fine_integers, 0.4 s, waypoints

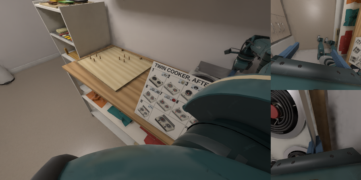R 192 -815 114, 0 0 -100, 29 -96 0, 3. L 329 295 452, 0 0 -100, 0 -100 0, 110. Base. Head -34 46. Camera 96 -46 523, 58 -39 -72, -56 -83 0
19173,-81470,11416,31041,4547,18,283,32851,29544,45237,-31413,-5,-7,11000,0,0,0,-5989,7969

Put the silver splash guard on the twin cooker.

19168,-81479,10531,31026,4579,34,0,32833,29570,45235,-31415,-7,-9,11000,3,3,0,-5980,7965
